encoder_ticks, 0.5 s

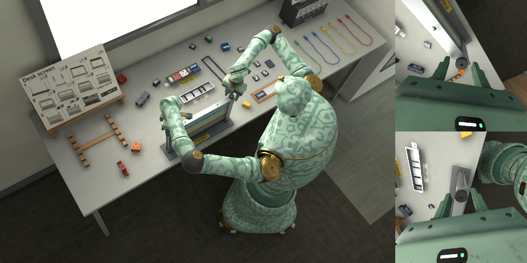R joints 110 34 -91 122 -115 110 145, 391 -106 1000, -1 -1 -100, -100 4 1, 46. L joints 123 36 -115 87 -99 96 -149, 553 217 1003, 0 -1 -100, -25 97 -1, 52. Torso joints 279. Base. Camera 117 964 2642, 17 -43 -88, -86 -50 8
3298,2433,1017,3435,735,3297,3697,46,3449,2456,734,3042,921,3137,352,52,279,0,0,2048

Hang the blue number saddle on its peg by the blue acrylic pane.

3359,2431,954,3438,793,3226,2999,46,3456,2458,755,3035,911,3171,727,52,279,0,0,2048
